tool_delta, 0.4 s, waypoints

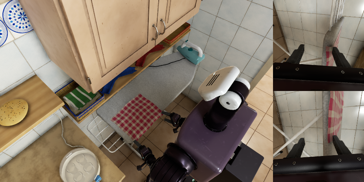R 193 1286 686, -74 40 55, -32 -92 24, 73. L -17 1286 461, -56 40 73, -24 -92 31, 73. Base. Camera 2140, -1 81 58, 100 2 0

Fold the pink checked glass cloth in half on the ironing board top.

R500513505478500500479 L500513505478500500479 B500500500
